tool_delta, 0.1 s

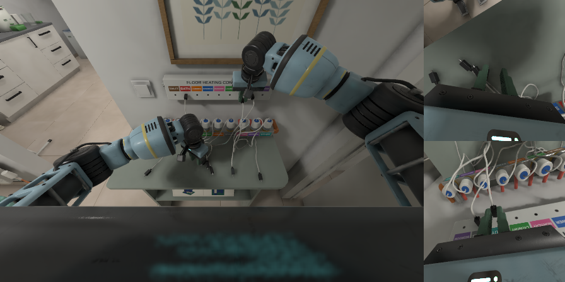R 128 339 505, 0 94 33, -100 0 -1, 12. L -72 549 340, 0 100 -1, -79 0 62, 27. Base. Head 0 51. Camera 605, 0 77 64, 100 0 0

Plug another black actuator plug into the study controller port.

R483500506500496501488 L493489519501499491487 B500500500 E500499
